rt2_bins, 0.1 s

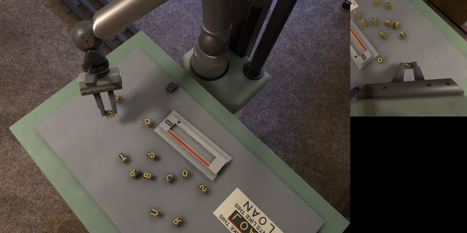R 510 6 941, 30 47 -83, 85 -53 0, 23. Base. Camera 602 386 1747, -25 -27 -93, -73 69 0

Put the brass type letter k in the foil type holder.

0 120 147 130 128 129 138 255 128 128 128
